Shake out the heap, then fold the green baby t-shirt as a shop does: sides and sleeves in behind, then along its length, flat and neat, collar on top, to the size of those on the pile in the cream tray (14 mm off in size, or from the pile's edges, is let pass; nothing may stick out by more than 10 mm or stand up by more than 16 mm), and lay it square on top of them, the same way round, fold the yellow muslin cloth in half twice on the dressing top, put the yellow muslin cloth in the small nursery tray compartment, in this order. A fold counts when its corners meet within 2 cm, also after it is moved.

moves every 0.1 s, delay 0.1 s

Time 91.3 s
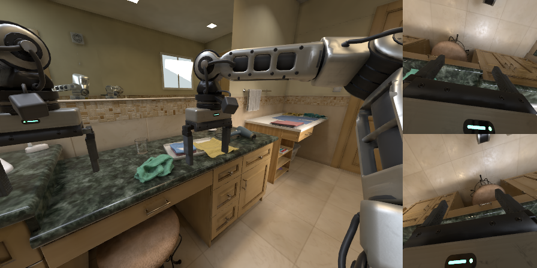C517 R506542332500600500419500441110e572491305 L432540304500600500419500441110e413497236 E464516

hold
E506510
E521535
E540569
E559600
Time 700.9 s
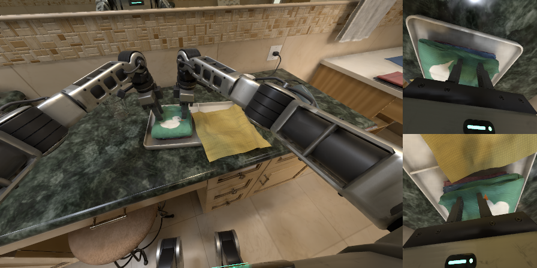C548 R482593361483598498512500401032e537543307 L459593359517598502489500599033e420547292 E494548

R501486500 L500486500500500500497
R501486500 L500486500
R501488499500501500505 L500488498500500500507
R501491496502501501500 L500491495502499500500
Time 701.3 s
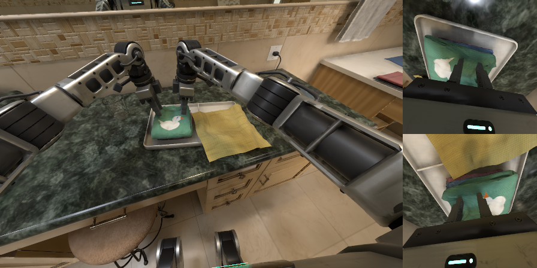C548 R482588361483598498511500401037e538541307 L459587358517598502489500599032e419545293 E494548

R502493491505500501512 L500493490505499500517
R504494484509500502500e533521501 L500494484509499500500
R505495478511501503513 L500495478512499499513
R506495475513502503500 L500495474513499499500
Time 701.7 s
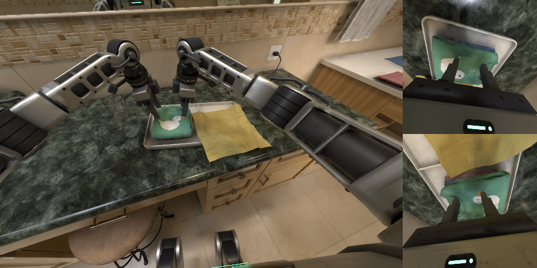C548 R484585355480597510510512401062e551548308 L459585352517597515487487598062e408548287 E494548

R505496474514501503508 L501496473514499500508
R504496475514500503500 L502497476514499501500
R503497479512501503504 L503498480512499501504
R502500484509501502500 L503501485509499501500
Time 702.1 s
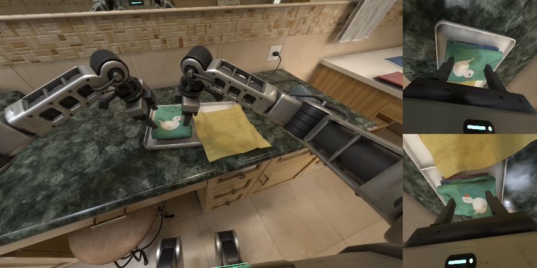C548 R486583345476592530507532406074e564555305 L459583342516592534485468594074e398552277 E494548

R501504488508500500500 L502503489508500502500
R500507490507500499500 L502507491507500502500
R499509491507501499504 L502509493506499502504
R499509493506501499500 L501510494505499502500
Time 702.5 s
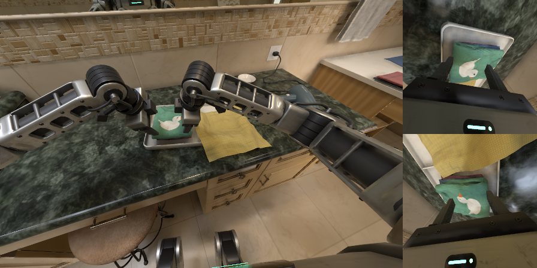C548 R486586340477588541506543410078e566558304 L460586338513589545486457589078e395554274 E494548

R500508495504501499500 L501508496504499502500
R500504497502500500500 L500505497503500501500
hold
L500500500500500500500
